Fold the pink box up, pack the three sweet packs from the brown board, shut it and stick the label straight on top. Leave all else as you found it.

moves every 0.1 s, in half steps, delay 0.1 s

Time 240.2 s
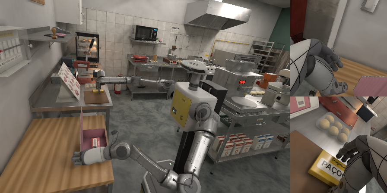C524 R395666630500600500461500592074t511506634i525596636m506596635r489597631e495621614 L438651396438557554571514569035t514475634i525424635m507424635r488424632e569661371

hold
Rt500501500i500499500m500498500r500498500
R503498498t501505500i500496500m500495500r500495500
Ri500495500m500495500
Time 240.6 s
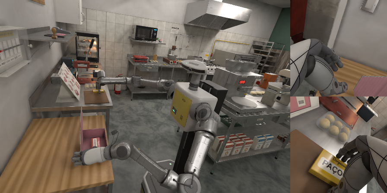C524 R395666630500600500461500592073t511506634i525596636m506595635r489596631e495621614 L438651395437557554571514569035t514475634i525424635m507424635r488424632e569661371

Ri500495500m500499500r500495500
Rt501504500i500495500r500495500
Rt501504500i499500500
Rt501505500
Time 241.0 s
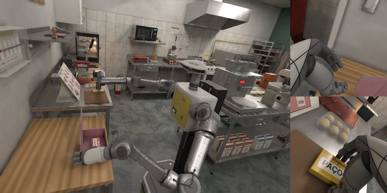C524 R395666630500600500461500592068t512509634i525592636m507595635r489589631e495621614 L438651395437557554571514569035t514475634i525424635m507424635r488424632e569661371

Rt501505500
Rt500506500i500497500m500498500
Rt500511500i500493500m500496500
Rt501517498i500489499m500494499
Rt501515498
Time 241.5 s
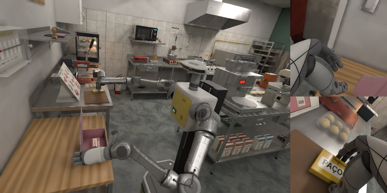C524 R395666630500600500461500592061t513515634i525592636m507594636r489588631e495621614 L438651395437557554571514569035t514475634i525424635m507424635r488424632e569661371

R503496498t501515498i499487499m500492499r500497500
R503482498t500514498m500492500
R503464498t500514498i499487499
R502442499t501516497m500496500
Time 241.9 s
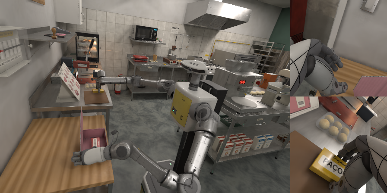C524 R395664630500600500461500592053t513519634i525588635m506588635r489588632e495620614 L438651395438557554571514569035t514475634i525424635m507424635r488424632e569661371

R504432500t501516497i500489499r500497499
R504452500t501516497
Rt501516497
Rt501516497r500497500
